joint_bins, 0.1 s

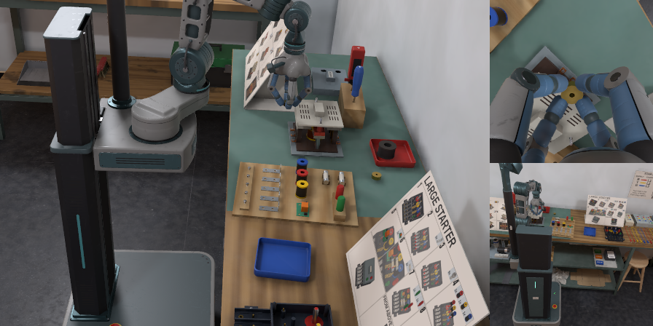R joints -53 68 -2 116 1 66 -105, 449 55 158, -1 0 -100, 1 100 0, 21, tips 0 -19 158, 20 0 157, 0 21 158, -20 0 158. Torso joints 578. Base. Camera 216 -1570 1017, 6 83 -55, 100 -3 6

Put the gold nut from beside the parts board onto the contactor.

129 114 139 111 127 134 100 10 128 128 128 128 128 128 128 128 128 128 128 128 128 128 128 128
